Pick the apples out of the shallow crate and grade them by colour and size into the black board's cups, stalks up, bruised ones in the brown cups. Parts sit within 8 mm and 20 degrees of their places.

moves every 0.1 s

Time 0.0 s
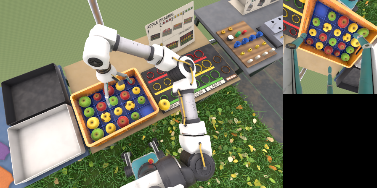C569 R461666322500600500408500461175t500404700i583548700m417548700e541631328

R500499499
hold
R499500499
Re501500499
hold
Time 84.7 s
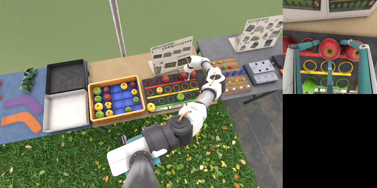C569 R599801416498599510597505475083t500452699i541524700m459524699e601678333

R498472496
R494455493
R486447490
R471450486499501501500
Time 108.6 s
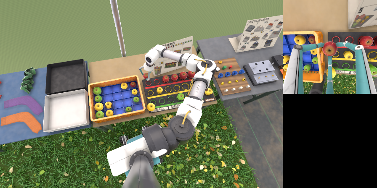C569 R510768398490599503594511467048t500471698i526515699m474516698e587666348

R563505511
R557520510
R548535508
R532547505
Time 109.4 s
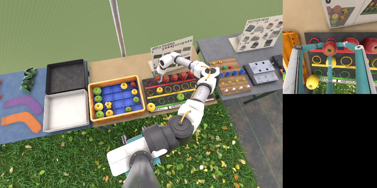C569 R535792403490599503594510467048t500470698i526515699m474516698e592675342

R499530499
R499522498
R499515499
hold
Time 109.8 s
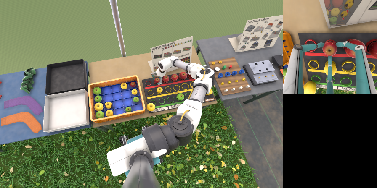C569 R535802403490599503594510467048t500470698i526515699m474516698e589679343

R500502499
R499499499501500500500t500524493m532478487
hold
hold
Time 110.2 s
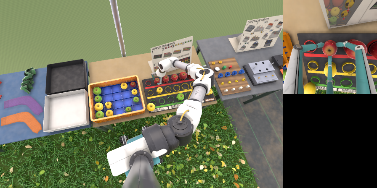C569 R535803403490599504594511467048t500470698i526515699m473515698e589680343

Rt500518495i475485491m525484491
Rt500506499i491495498m509494498
Rt500499500i501500500m499500500
Rt500499500i501501500m499501500
Rt500499500i501501500m499501500
Rt500498500i501501500m499501500
Rt500497500i503501500m497501500
hold
Ri503501500
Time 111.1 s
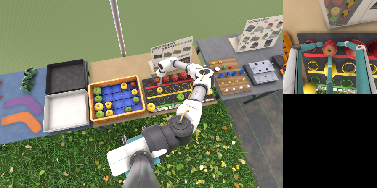C569 R535803403490599504594511467058t500465698i530518699m469518699e589680343

Rt500498501
Ri502501500m499501501
hold
Rt500499500
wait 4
R499497498
hold
hold
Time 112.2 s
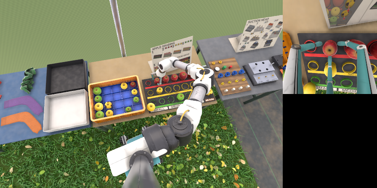C569 R535803403490599504594511467062t500463699i532519699m467519700e589679343

hold
R501486498
R501472498
R496454495500499500500
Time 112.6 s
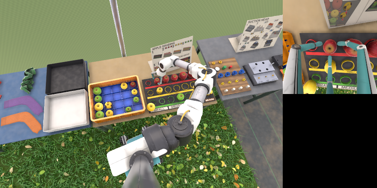C569 R535797403490599504594511467062t500463699i532519699m468519700e591677342

R487446489500497499500
R472449482499493498500
R457461475499488497500
R445475471498484497500
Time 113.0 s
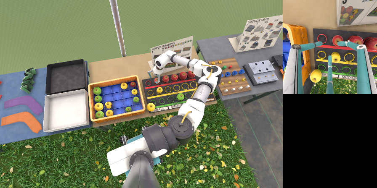C569 R524781397492600503597509477062t500463699i532519699m468519700e593670343

R440485469499482496500e473497519
R438492467499481496500e465500522
R438496467499480496500
R437497467500480496500
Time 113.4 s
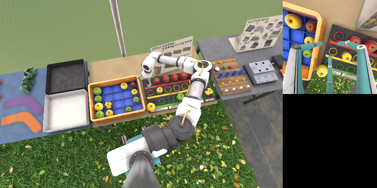C569 R503778386496600500600504500062t500463699i532519699m468519700e582670350

R439499467500481496500
R443499469500485497500
R450499473500489498500
R462500479
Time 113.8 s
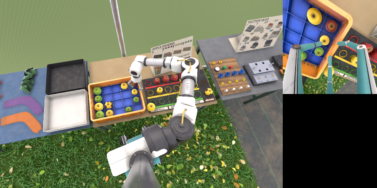C569 R485779375500600500598500518062t500463699i532519699m468519700e567672356

R474502485
R486502491
R495501496500500500500
hold
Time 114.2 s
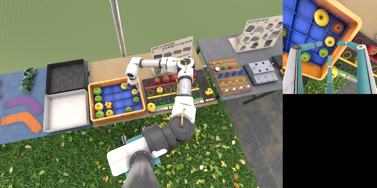C569 R480779373500600500598500519062t500463699i532519699m468519700e561673357

R500499499
hold
R499501499
R499511499e497503500
R499524499
R500537499
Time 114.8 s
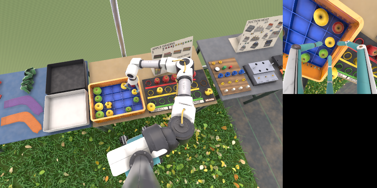C569 R480783373500600500598500519062t500463699i532519699m468519700e560675358

R500545499
R500543499
R500537499
R499527498
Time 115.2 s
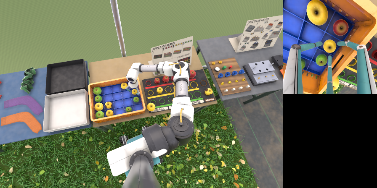C569 R480798373500600500598500519062t500463699i532519699m468519700e556682356

R500519498
hold
R500503499
hold
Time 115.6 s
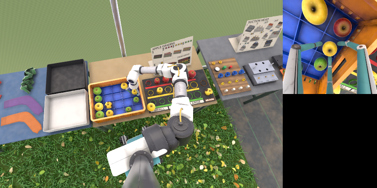C569 R480804373500600500598500519062t500463699i532519699m468519700e555685355

hold
Rt500505500i496498500m505497500
Rt500511501i491495501m510494500
Rt500504500i495497500m505497499
Rt500511497i485491496m515491496
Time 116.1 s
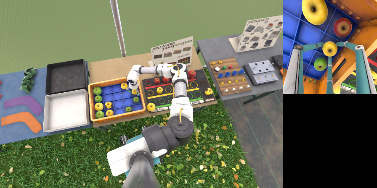C569 R480804373500600500598500519051t500468700i528516700m472516700e555685355

Rt500521493i473484490m527484490
Rt500527491i467481487m534480487
R499495499
R499488499t500524493
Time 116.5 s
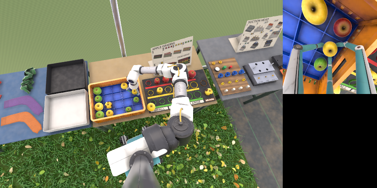C569 R480804373500600500598500519047t500471698i526516699m474516699e555685355

R499479499i468479487
R500470498
R500462499
R500457499
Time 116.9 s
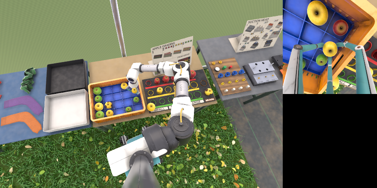C569 R480795373500600500598500519047t500471698i526516699m474516699e558681356

R501459499
R502467498
R502478498
R501488499
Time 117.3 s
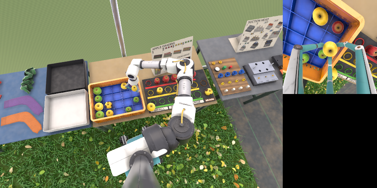C569 R481783373500600500598500519047t500471698i526516699m474516699e561675357

hold
hold
hold
R504488498
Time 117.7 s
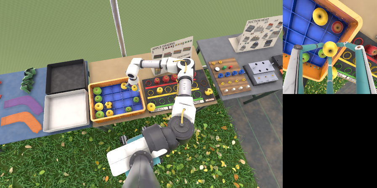C569 R481782373500600500598500519047t500471698i526516699m474516699e562674357

R511477498e515486499
R527470499e530479495
R543473498e544482488
R556486498e553488481
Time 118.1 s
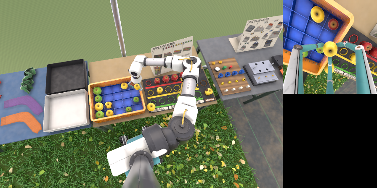C569 R489773373500600500598500519047t500471698i526516699m474515699e571668356

R561501498e553494477
R561517499
R556528499
R544537499
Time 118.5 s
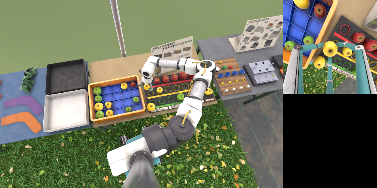C569 R510777373500600500598500519047t500471698i526516699m474515699e587667348

R531543499
R516544499
R507542499
R501535498
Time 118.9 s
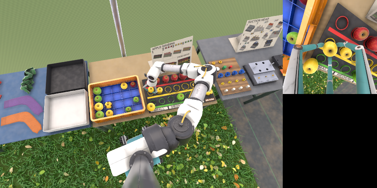C569 R518793373500600500598500519047t500471698i526516699m474515699e588673345

R500529498
R500521498
R499515499e494506502
Rt500523494i468478487m534481487
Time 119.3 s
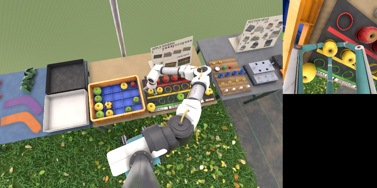C569 R518802373500600500598500519047t500471698i526516699m474515699e585677346

R499502499
hold
hold
Rt500518496i475484491m525485492
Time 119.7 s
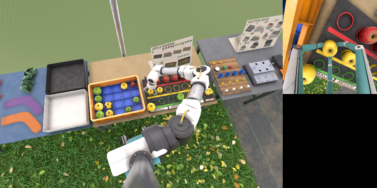C569 R518803373500600500598500519047t500470698i527515699m475516699e585677346

Rt500506499i491495498m508495498
Rt500499500i501500500m499500500
Ri501501500m499501500
Rt500499500i501501500m499501500
Rt500498500i501501500m499501500
Rt500497500i503501500m497502500
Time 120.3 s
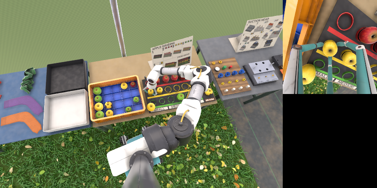C569 R518803373500600500598500519053t500467698i529517699m472517699e585677346

Rt500497500
Ri502501500m497502500
Ri501501500m498501500
Rt500499500
Rt500498501m499500500
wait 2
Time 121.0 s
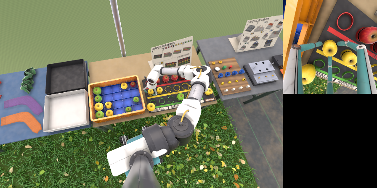C569 R518803373500600500598500519061t500463699i532518699m468519699e585677346

R499488498t500494500i506503500m494503500
R499477495500502499500t500489500i511506500m489505500
R499469488500508498500t500488500i511506500m489506500
R498470481499514497500
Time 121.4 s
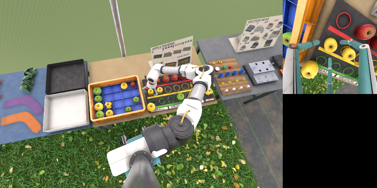C569 R518796371501600500599499513085t500451699i542524699m458524699e587675346

R498476478498519497500
R498481479498521496500
R498485480497522496500
R498486480497522496500
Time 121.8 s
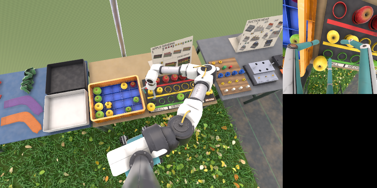C569 R518789364505600496599495488088t500450699i543525699m457525699e589672345

R498487480497521497500
R498487480497521497500
R499488480496521497500
R498488479496522497500e503496499
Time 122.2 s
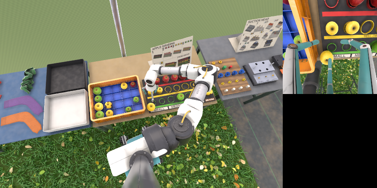C569 R518785357507599491592490463088t500450699i543525699m457525699e589672345

R498488480496522497500
R498487479496522497500
R499488479496522498500
R499488479496521498500
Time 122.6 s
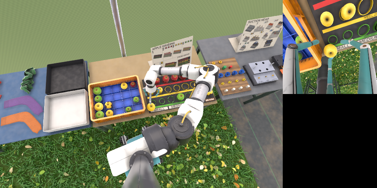C569 R517781349506599485579485440088t500450699i543525699m457525699e591671345

R500487478496519499500
R499487477497516499500
R499490478498511499500
R499493481499506500500
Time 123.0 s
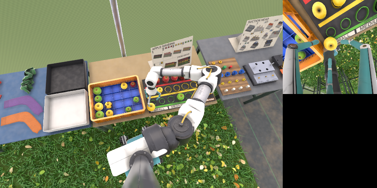C569 R517777342504598480566483427088t500450699i543525699m457525699e594670343

R499496487499503500500
R499498493
hold
hold
